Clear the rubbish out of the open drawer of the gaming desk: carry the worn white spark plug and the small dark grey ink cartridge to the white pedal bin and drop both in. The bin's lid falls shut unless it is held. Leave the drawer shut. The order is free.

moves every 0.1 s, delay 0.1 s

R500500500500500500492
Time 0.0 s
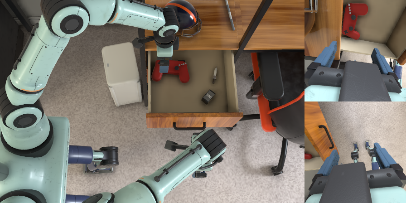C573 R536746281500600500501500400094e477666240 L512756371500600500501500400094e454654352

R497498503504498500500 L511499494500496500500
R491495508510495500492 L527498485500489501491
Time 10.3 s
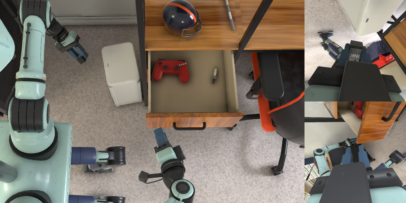C573 R508751303476550583537584461020e477691202 L424831404553575460584450519029e409722394

R500526500e500525500 L500525500e502525500
R500527500e501526500 L501527500e502526500
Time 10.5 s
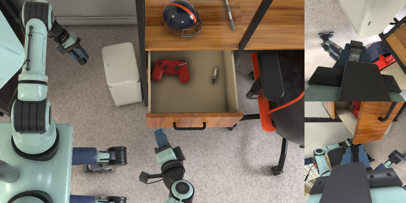C573 R508755303476550583538584461020e477695203 L424835404553575460584450519029e409726394

R501526500e501525500 L501526500e503526500
R501524500e501524500 L501525500e503525500
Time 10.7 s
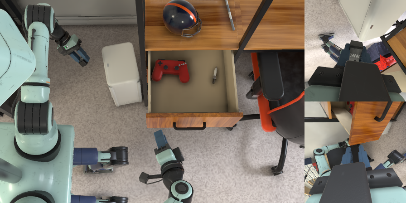C573 R508761303476550583538584461020e477702202 L424841404553575460584450519029e409733394

R501523500e501523499 L500524500e503524499
R500523500e501523499 L500523500e503523499
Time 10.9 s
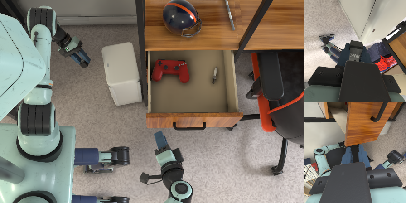C573 R508764303476550583538584461020e477704203 L425844404553575460584450519029e410735394

R500524500e501523499 L500524500e503524500
R500525500e501523499 L501525500e503525500
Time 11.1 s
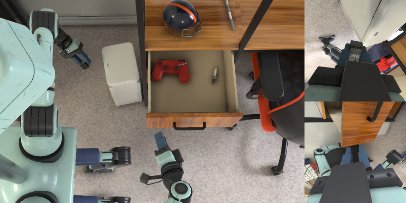C573 R508769303476550583538584461020e477709202 L424849404553575460584450519029e410741394

R500524500e501522499 L500525500e502525500
R499521500e500520499 L500521500e502522499
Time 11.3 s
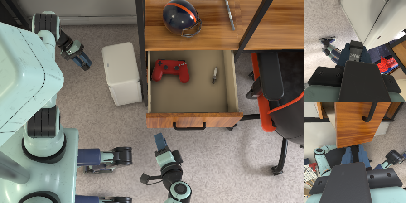C573 R508773303476550583538584461020e478713202 L425853404553575460584450519029e411745394

R499515501e500515499 L499516500e502516499
R499509500e499508500
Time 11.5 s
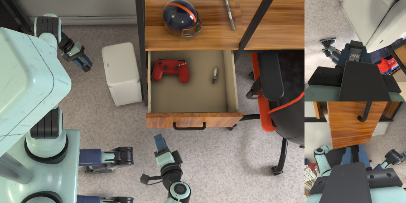C573 R508776303476550583538584461020e478716202 L425857404553575460584450519029e411749393

Re500503501
hold
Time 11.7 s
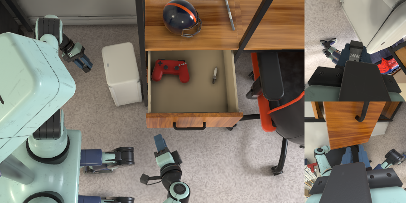C573 R508777303476550583538584461020e478717202 L424857404553575460584450519029e411749393

L500501500
hold
hold
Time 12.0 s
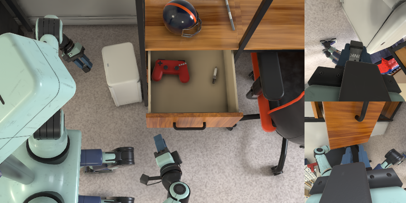C573 R508777303476550583538584461020e478717202 L424857404553575460584450519029e411749393

hold
L509513499
L518525498
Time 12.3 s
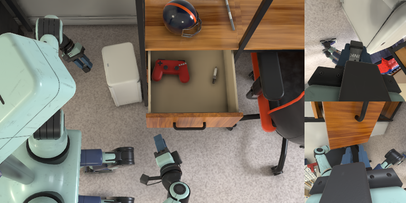C573 R508777303476550583538584461020e478717202 L424857404553575460584450519029e411750393

L527536497
L528537498501501500500
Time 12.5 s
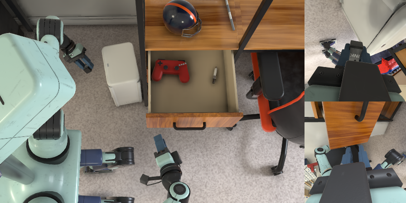C573 R508777303476550583538584461020e478717202 L427860404553574460584450519029e412752394

L526529498
L523520500
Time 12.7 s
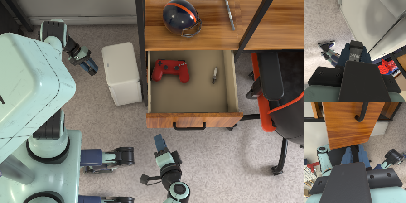C573 R508777303476550583538584461020e478717202 L431867404553574460584450519029e414757394

L520510502
L517503502
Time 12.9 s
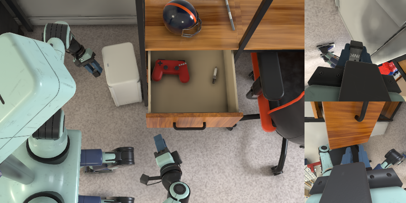C573 R508777303476550583538584461020e478717202 L435871404553575460585449517029e415761394

L511496502
L505490501
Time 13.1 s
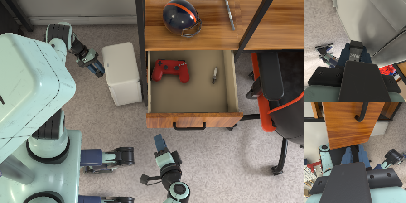C573 R508777303476550583538584461020e478717202 L438872404553575460585450518029e417762394

L501485501
L499480500
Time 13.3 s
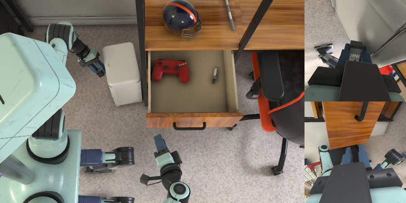C573 R508777303476550583538584461020e478717202 L440871404553575460585450517029e418760394

L500473500
L501468500500500499500
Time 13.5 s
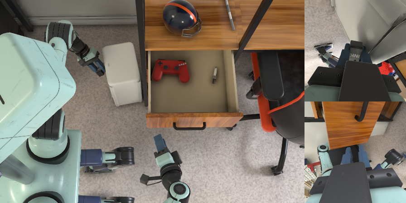C573 R508777303476550583538584461020e478717202 L439868404553575460585450517029e418758394

L504465501500500498500
L506465501501500497500
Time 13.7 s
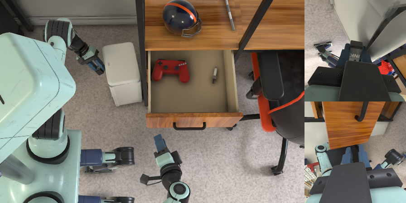C573 R508777303476550583538584461020e478717202 L440862404553575460584449517029e418750393

L509466502501500496500
L512466502501500496500
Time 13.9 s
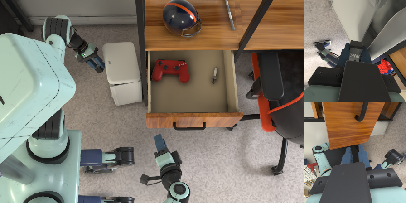C573 R508777303476550583538584461020e478717202 L440857404554574460584448517029e419748393

L515467503500500496500
L518469503500500496500
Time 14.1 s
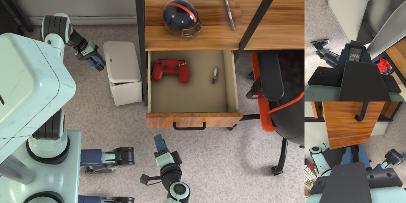C573 R508777303476550583538584461020e478717202 L442852405556573461583446517029e419743392

L521471504500500497500
L523473504501500497500
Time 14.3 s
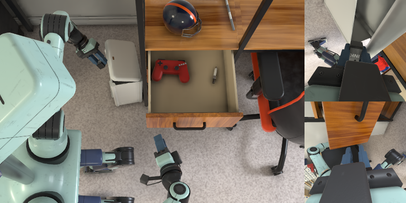C573 R508777303476550583538584461020e478717202 L445846405557572461582445517029e420739391

L525475505
L525478504
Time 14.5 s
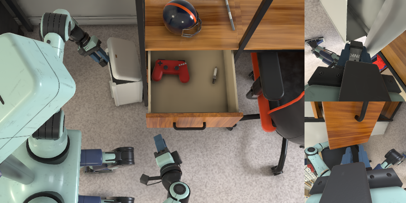C573 R508777303476550583538584461020e478717202 L448841406558571461581443517029e421736390

L519484504
hold
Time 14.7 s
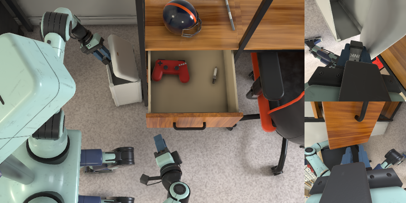C573 R508777303476550583538584461020e478717202 L452837407559571462580442516029e423733388

hold
hold
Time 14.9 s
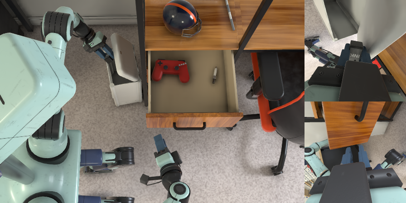C573 R508777303476550583538584461020e478717202 L455835407559571462580443516029e424732388

L500501500
hold
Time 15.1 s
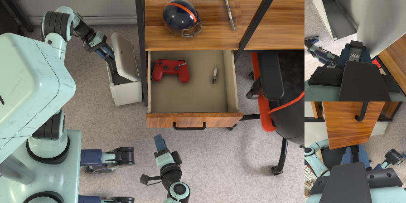C573 R508777303476550583538584461020e478717202 L455835407559571462580442516029e424732388

L500501500499500500511
hold
hold
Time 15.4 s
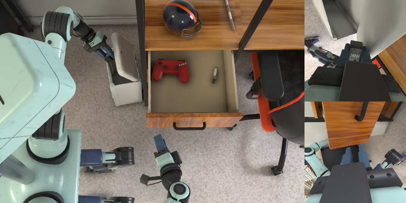C573 R508777303476550583538584461020e478717202 L455835407559571462580442516036e424732388

hold
hold
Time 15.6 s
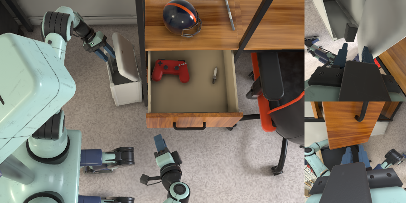C573 R508777303476550583538584461020e478717202 L455835407559571461580442517040e424732388

hold
hold
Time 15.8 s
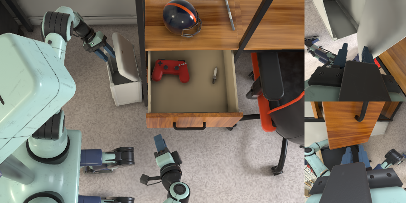C573 R508777303476550583538584461020e478717202 L455835407559571461580442517040e424732388

hold
hold
